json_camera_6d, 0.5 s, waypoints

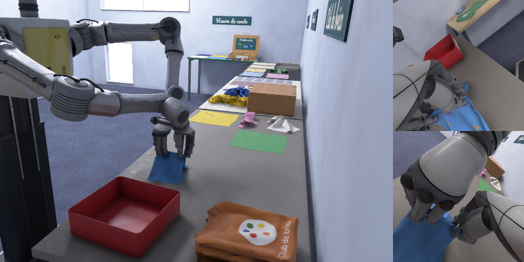R -57 91 1244, -3 94 34, 32 -31 90, 0, tips 17 39 135, 25 54 136, 5 53 136, -11 51 132. L -144 82 1263, -3 95 31, 31 -29 90, 0, tips 16 -38 135, 26 -53 135, 6 -54 136, -11 -51 132. Base. Camera 586, 3 -94 -33
{"right": {"position": [-0.057, 0.091, 1.244], "rotation": [-0.948, -0.135, 0.288, 0.316, -0.314, 0.895], "gripper": 0.000, "thumb": [0.017, 0.039, 0.135], "index": [0.025, 0.054, 0.136], "middle": [0.005, 0.053, 0.136], "ring": [-0.011, 0.051, 0.132]}, "left": {"position": [-0.144, 0.082, 1.263], "rotation": [-0.949, -0.127, 0.290, 0.315, -0.287, 0.905], "gripper": 0.000, "thumb": [0.016, -0.038, 0.135], "index": [0.026, -0.053, 0.135], "middle": [0.006, -0.054, 0.136], "ring": [-0.011, -0.051, 0.132]}, "base": [0.000, 0.000, 0.000]}

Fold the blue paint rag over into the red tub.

{"right": {"position": [-0.054, 0.058, 1.233], "rotation": [-0.948, -0.137, 0.287, 0.316, -0.314, 0.895], "gripper": 0.000, "thumb": [0.021, 0.072, 0.119], "index": [0.020, 0.035, 0.127], "middle": [0.006, 0.041, 0.130], "ring": [-0.011, 0.051, 0.132]}, "left": {"position": [-0.144, 0.048, 1.251], "rotation": [-0.949, -0.129, 0.288, 0.314, -0.294, 0.903], "gripper": 0.000, "thumb": [0.021, -0.073, 0.119], "index": [0.020, -0.035, 0.126], "middle": [0.005, -0.043, 0.130], "ring": [-0.011, -0.051, 0.132]}, "base": [0.000, 0.000, 0.000]}
